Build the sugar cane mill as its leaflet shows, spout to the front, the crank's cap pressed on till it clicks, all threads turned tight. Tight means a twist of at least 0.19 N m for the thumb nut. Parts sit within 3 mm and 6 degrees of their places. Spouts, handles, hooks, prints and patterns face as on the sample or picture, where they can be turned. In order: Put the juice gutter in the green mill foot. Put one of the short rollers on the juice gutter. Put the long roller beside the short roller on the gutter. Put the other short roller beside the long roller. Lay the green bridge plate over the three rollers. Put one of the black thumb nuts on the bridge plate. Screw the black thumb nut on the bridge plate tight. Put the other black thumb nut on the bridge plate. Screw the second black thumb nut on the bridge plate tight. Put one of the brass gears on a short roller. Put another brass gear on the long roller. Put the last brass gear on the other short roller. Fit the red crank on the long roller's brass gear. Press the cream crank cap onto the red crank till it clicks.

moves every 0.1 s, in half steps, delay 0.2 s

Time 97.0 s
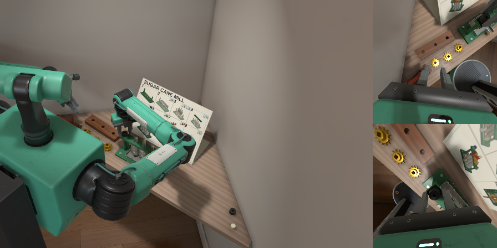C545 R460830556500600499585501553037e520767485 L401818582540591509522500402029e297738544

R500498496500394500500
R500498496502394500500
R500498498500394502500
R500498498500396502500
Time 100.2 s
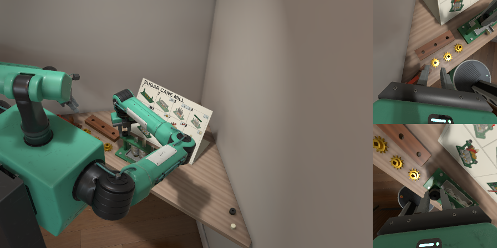C545 R460830556500600500597500523027e520768485 L401818582540591509522499402029e297738544

R502496498500566500500
R502496498500562500500
R502496498500560500500
R502496498500558500500e488518497
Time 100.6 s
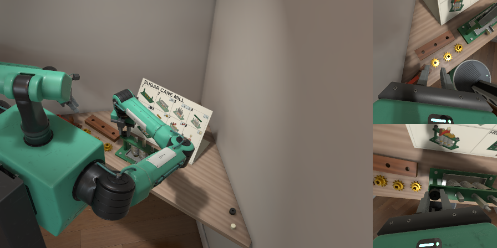C545 R460830556500600500594500467027e519771484 L401818582540591509522499402029e297738544

R502496498500558500500
R502496498500560500500
R502496498500560500500
R502496498500558500500
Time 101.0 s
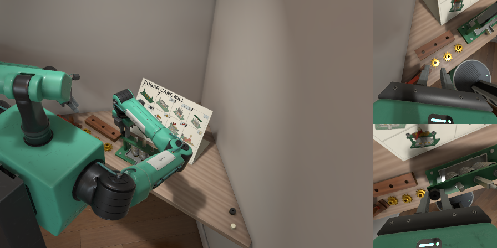C545 R460830556500600500570500429027e518775483 L401818582540591509522500402029e297737544

R502496498500558500500
R502496498500558500500
R502496498500558500500
R504496498500554502500
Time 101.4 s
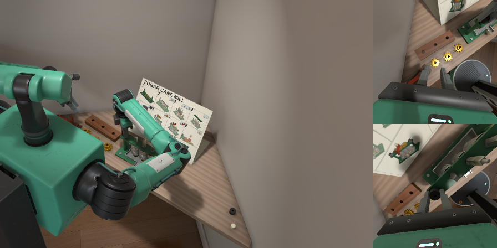C545 R460830556500600500532500405027e516778482 L401818582540591509522499402029e297738544

R504496498500534502500
R504496498500512500500
hold
hold
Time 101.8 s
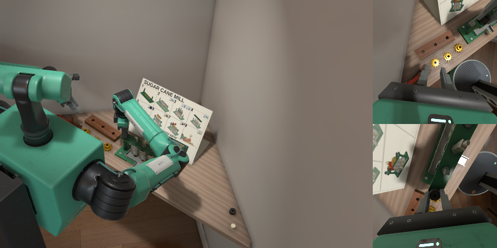C545 R460830556500600500501500400027e515781481 L401818582540591509522499402029e297738544

R502498498500500500500
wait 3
R502496498500470500511
R502496498500440500500
R502496498500420500500
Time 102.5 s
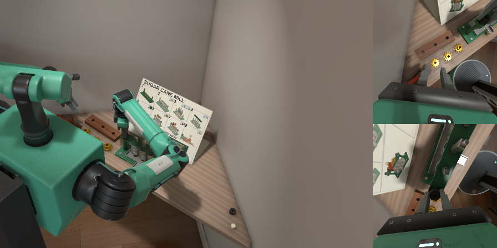C545 R460830556500600500503500400027e514781481 L401818582540591509522500402029e297738544

R500498496500410500500
R500498496500406500500
R500496496500406500500
R500498496500406500500
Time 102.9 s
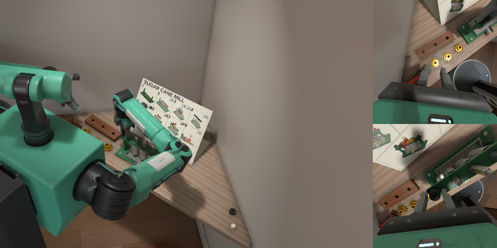C545 R460830556500600500561500420038e517776482 L401818582540591509522500402029e297738544

R500498498500406500500
R500498498500406502500
R500496498500406502500
R500498496500406500500
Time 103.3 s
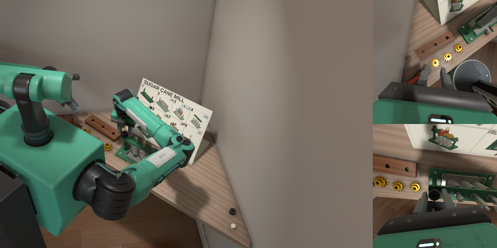C545 R460830556500600499598500481038e519771484 L401818582540591509522500402029e297738544

R500498496500408500500
R500498496500418500500
R500496498502434500500
R500498498500462500500
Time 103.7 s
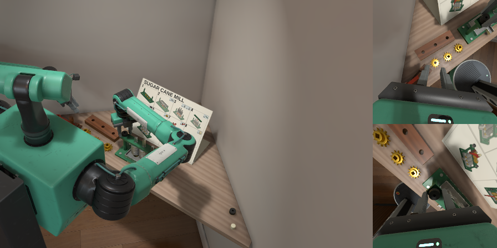C545 R460830556500600499587500549038e520766486 L401818582540591509522500402029e297738544

R500498498500488500500
hold
hold
R502498496500528502463e496514498
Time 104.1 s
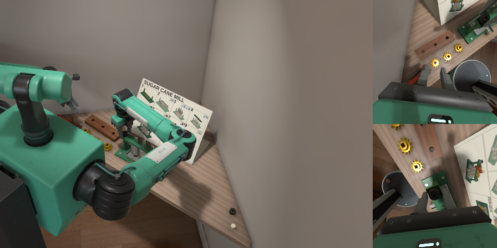C545 R460830556500600499573500568038e520764486 L401818582540591509522500402029e297737544

R502498496500558500500
R500498496500568500500
R502498498500568500500
R502498498500564498500
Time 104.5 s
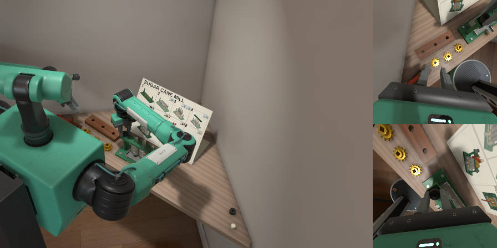C545 R460830555499600499589501545027e520766485 L401818582540591509522500402029e297738544

R502498498500560498500
R502498498500560498500
R500498498500492500500
hold
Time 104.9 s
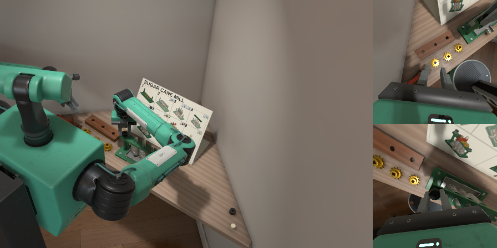C545 R460830555499600499600501500026e520769485 L401818582540591509522500402029e297738544

hold
hold
hold
R500496496500498500515
hold
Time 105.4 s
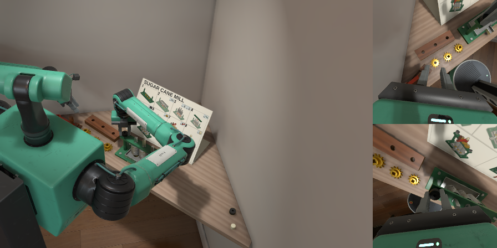C545 R460830556499600499600501507026e520768485 L401818582540591509522500402029e297738544

hold
hold
hold
hold
hold
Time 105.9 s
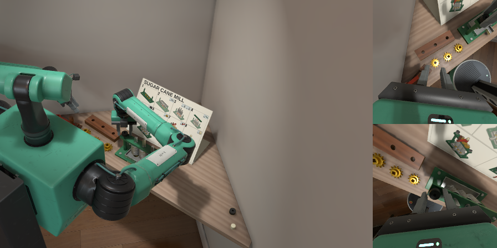C545 R460829555499600499600501508041e520768485 L401818582540591509522500402029e297738544

R502478496
R504454494502500500500
R519434485504504500500
R539426474506510500500
R562442459508514500500
R576464450510518500500
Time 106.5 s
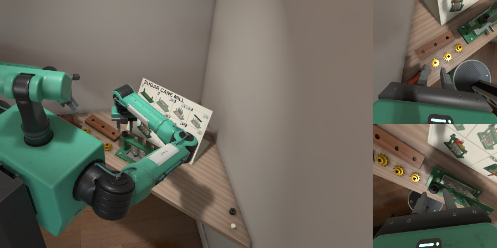C545 R461821554500600500600500507041e523764484 L401818582540591509522499402029e297738544

R585486444512522501500
R587498444512522501500
R585508444510522498500
R585514444510522496500
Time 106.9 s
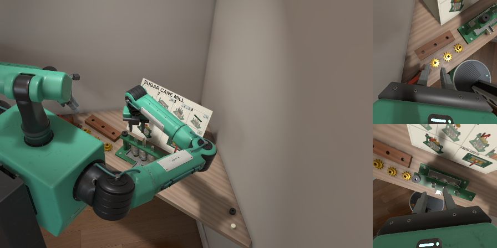C545 R477812545500600509600501493041e540762471 L402818582540591509522500402029e297738544

R585518444512522497500
R587520444512522497509
R587520444510522496500
R587520446510520496500
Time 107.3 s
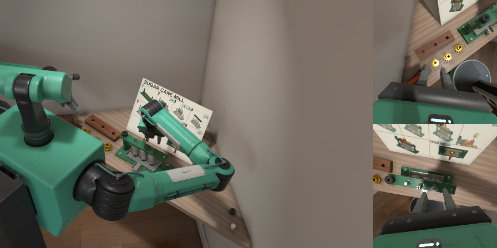C545 R496815533504598517597501476041e554764452 L401818582540591509522499402029e297738544

R587520444510520496500
R587518444512522495500
R585518444512522495500
R587520444510522494500
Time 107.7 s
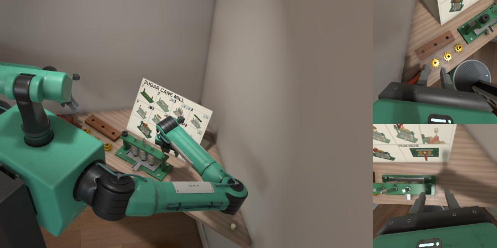C545 R515820520510597524592501461050e563764431 L401818582540591509522499402029e297738544

R587520444510522494500
R587520444510522492500
R587518444508522492500e506482424
R587518444508520492500e503476428
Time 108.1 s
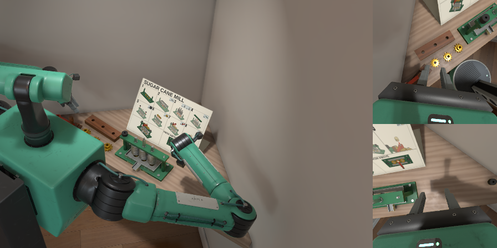C545 R535824508518594530584501446050e566763409 L401818582540591509522500402029e297738544

R587520444508520490500e501476432
R587522444508522490500
R585526442508522492500
R585528444508522490500
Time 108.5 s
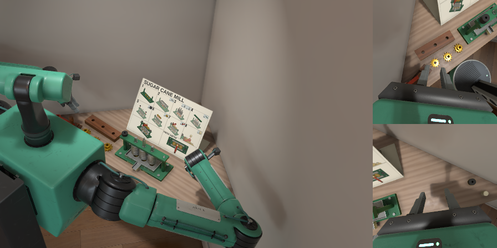C545 R554829496529590532574500433050e567758393 L402818582540591509522500402029e297738544

R583536446508520490500
R576542450506518490500
R562550457504516492500
R548552466504512494500
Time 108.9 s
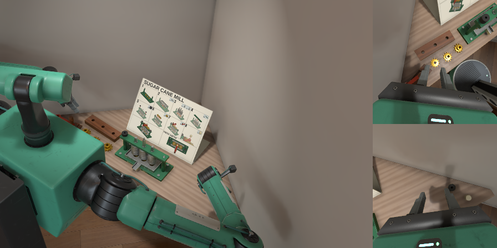C545 R573836484540586532562500422050e565755381 L402818582540591509522500402029e297738544

R527546481502508496500
R510532492
R502516496
hold
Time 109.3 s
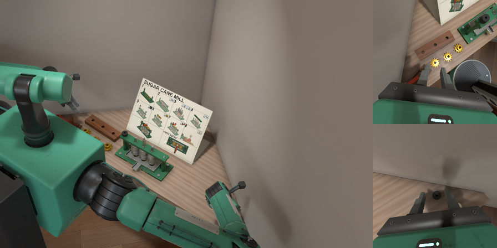C545 R584847477547583530555500416050e564758378 L402818582540591509522500402029e297738544

hold
hold
R498498500
hold
R498498500502500500500
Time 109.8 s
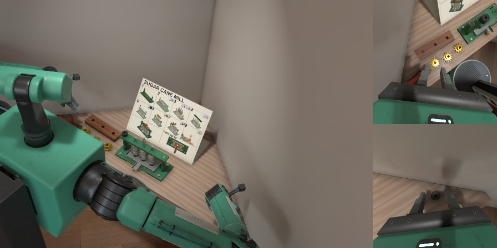C545 R584849476547583530555499416050e564759378 L402818582540591509522500402029e297738544

R496498502
hold
hold
hold
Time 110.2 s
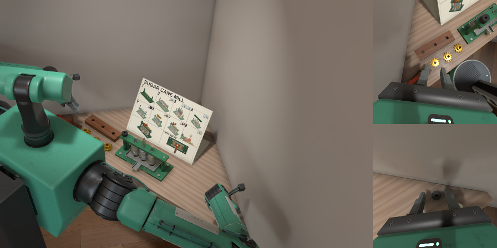C545 R584849477547583531555500416050e564759379 L402818582540591509522500402029e297738544

R498514496e502504510
R496528492498502498500e501510514
R496530494
R498524498500500500500
R500514498
